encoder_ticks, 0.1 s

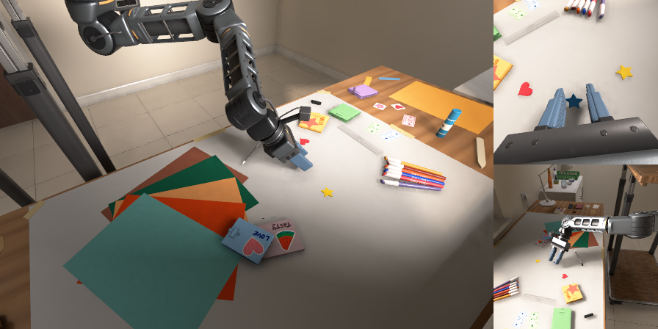R joints 42 99 108 79 120 78 -101, 590 -688 28, 60 -31 -74, -46 -89 0, 36. Torso joints 89. Camera 216 -990 468, 38 60 -71, 83 -56 -2
2521,3179,3278,2944,3418,2941,905,36,89

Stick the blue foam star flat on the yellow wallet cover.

2544,3181,3320,2960,3496,2980,817,36,89
